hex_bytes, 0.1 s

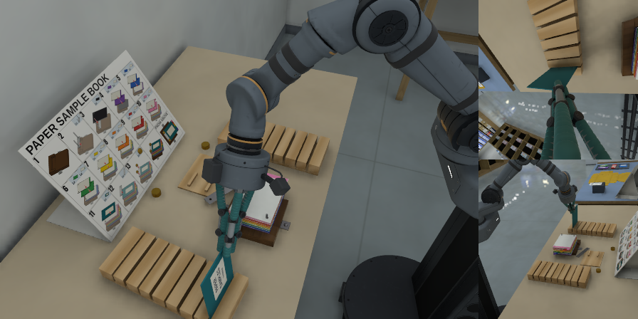R -28 669 415, -16 86 -48, -9 47 88, 7. Base. Camera 832, 0 72 70, 100 0 0

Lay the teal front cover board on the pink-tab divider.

81D7BC74782E81B838FFE800800800
